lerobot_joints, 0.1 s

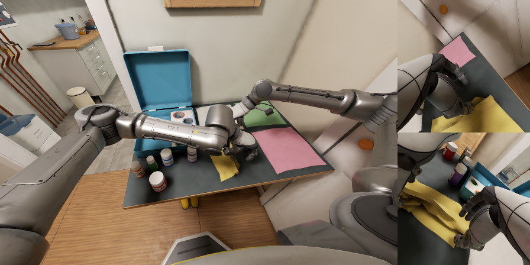R joints 57 76 -57 118 112 -57 -43, 544 -253 75, 1 1 -100, 3 100 1, 40, tips 14 22 134, 25 78 135, 7 79 135, -12 80 131. L joints 81 14 -79 115 61 -55 29, 397 -249 75, 0 -1 -100, 3 100 -1, 40, tips 14 -22 134, 25 -79 136, 7 -79 136, -12 -79 131. Torso joints 687. Base. Head -12 46. Camera 135 -19 536, 68 -14 -72, -20 -98 0
{"right_j1.pos": 56.9, "right_j2.pos": 76.5, "right_j3.pos": -57.0, "right_j4.pos": 117.5, "right_j5.pos": 111.7, "right_j6.pos": -57.0, "right_j7.pos": -43.1, "right_grip.pos": 39, "right_thumb_x.pos": 13.9, "right_thumb_y.pos": 22.3, "right_thumb_z.pos": 134.0, "right_index_x.pos": 24.8, "right_index_y.pos": 78.2, "right_index_z.pos": 135.0, "right_middle_x.pos": 6.5, "right_middle_y.pos": 79.1, "right_middle_z.pos": 135.0, "right_ring_x.pos": -11.7, "right_ring_y.pos": 79.6, "right_ring_z.pos": 131.5, "left_j1.pos": 80.7, "left_j2.pos": 14.3, "left_j3.pos": -79.0, "left_j4.pos": 114.5, "left_j5.pos": 61.1, "left_j6.pos": -54.7, "left_j7.pos": 29.0, "left_grip.pos": 39, "left_thumb_x.pos": 13.9, "left_thumb_y.pos": -22.2, "left_thumb_z.pos": 133.7, "left_index_x.pos": 24.7, "left_index_y.pos": -79.1, "left_index_z.pos": 135.6, "left_middle_x.pos": 6.5, "left_middle_y.pos": -78.6, "left_middle_z.pos": 135.6, "left_ring_x.pos": -11.7, "left_ring_y.pos": -79.4, "left_ring_z.pos": 131.1, "t1.pos": 686.6, "forward.pos": 0.0, "left.pos": 0.0, "turn_left.pos": 0.0, "pan.pos": -11.6, "tilt.pos": 45.8}

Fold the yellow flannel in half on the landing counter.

{"right_j1.pos": 56.9, "right_j2.pos": 76.9, "right_j3.pos": -56.7, "right_j4.pos": 117.2, "right_j5.pos": 112.4, "right_j6.pos": -57.6, "right_j7.pos": -43.7, "right_grip.pos": 39, "right_thumb_x.pos": 14.1, "right_thumb_y.pos": 22.4, "right_thumb_z.pos": 134.0, "right_index_x.pos": 24.9, "right_index_y.pos": 78.1, "right_index_z.pos": 135.0, "right_middle_x.pos": 6.6, "right_middle_y.pos": 79.4, "right_middle_z.pos": 135.1, "right_ring_x.pos": -11.8, "right_ring_y.pos": 79.6, "right_ring_z.pos": 131.4, "left_j1.pos": 81.0, "left_j2.pos": 13.8, "left_j3.pos": -78.8, "left_j4.pos": 114.0, "left_j5.pos": 61.4, "left_j6.pos": -54.7, "left_j7.pos": 28.9, "left_grip.pos": 39, "left_thumb_x.pos": 14.2, "left_thumb_y.pos": -22.1, "left_thumb_z.pos": 133.8, "left_index_x.pos": 24.6, "left_index_y.pos": -79.4, "left_index_z.pos": 135.5, "left_middle_x.pos": 6.5, "left_middle_y.pos": -78.5, "left_middle_z.pos": 135.7, "left_ring_x.pos": -11.7, "left_ring_y.pos": -79.5, "left_ring_z.pos": 131.0, "t1.pos": 686.6, "forward.pos": 0.0, "left.pos": 0.0, "turn_left.pos": 0.0, "pan.pos": -11.6, "tilt.pos": 45.8}
